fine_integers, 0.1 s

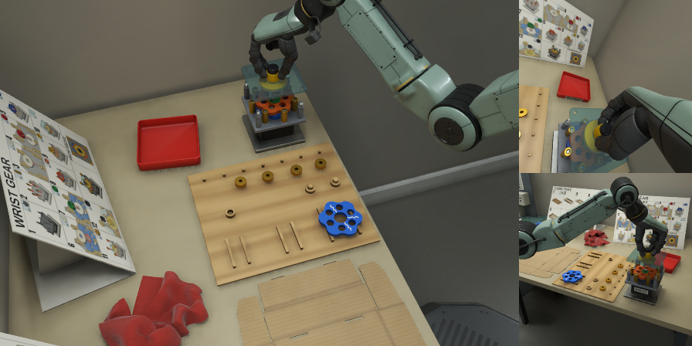R 738 -90 1013, 0 0 -100, 99 15 0, 19, tips 20 36 148, 31 75 149, 8 74 150, -14 52 67. Base. Camera 263 716 1786, 34 -53 -77, -85 -52 -2
73820,-8998,101350,20528,23781,-43,1876,2013,3633,14806,3133,7478,14936,807,7358,14969,-1371,5193,6703,0,0,0

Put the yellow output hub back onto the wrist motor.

73739,-9182,100338,20404,23891,-40,377,2208,6433,13774,2885,6108,14444,716,5817,14266,-1369,5128,6735,12,-1,1
